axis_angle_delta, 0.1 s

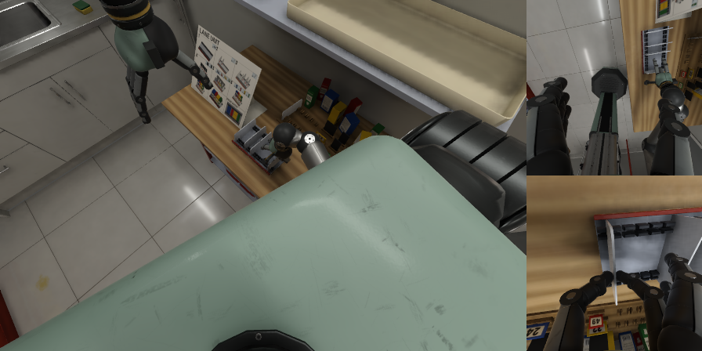R 434 -311 71, 19 -12 -97, 95 27 16, 1, tips 0 -10 145, 23 78 145, 0 9 147, -23 78 145. L 484 -39 503, 0 0 -100, 0 -100 0, 126, tips 0 76 145, 23 -74 147, 0 -74 147, -23 -74 147. Base. Head -31 66. Camera 105 -32 820, 35 -21 -91, -52 -86 0

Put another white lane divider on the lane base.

right position: 0.0 0.0 0.0; gripper: 0.3; thumb: 0.0 -0.2 -0.1; index: 0.0 0.0 0.0; middle: 0.0 0.1 -0.1; ring: 0.0 0.0 0.0
left position: 0.0 0.0 0.0
base: 0.0 0.0 0.0
